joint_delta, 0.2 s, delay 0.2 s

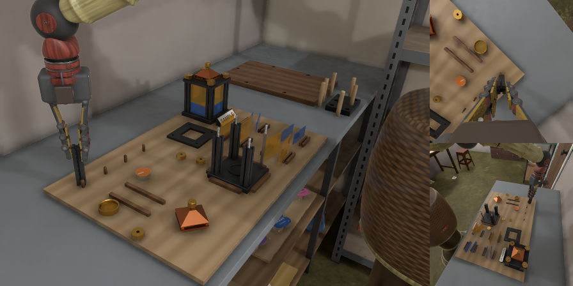R joints -40 66 11 40 0 63 -105, 664 531 106, -1 0 -100, 57 82 0, 18. Torso joints 321. Camera -21 871 546, 56 -66 -50, -74 -67 5

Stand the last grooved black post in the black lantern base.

R500481499510500510500492
